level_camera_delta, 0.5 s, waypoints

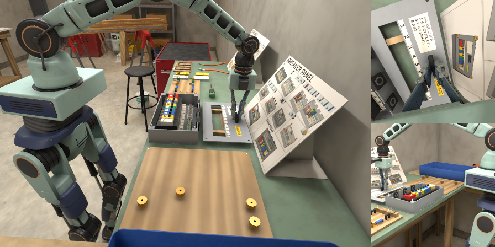R 217 443 793, 1 100 0, 100 -1 -6, 11. Base. Camera 486, 1 53 85, 100 -1 0

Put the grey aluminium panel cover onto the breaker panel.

R495444501500499500489 B500500500
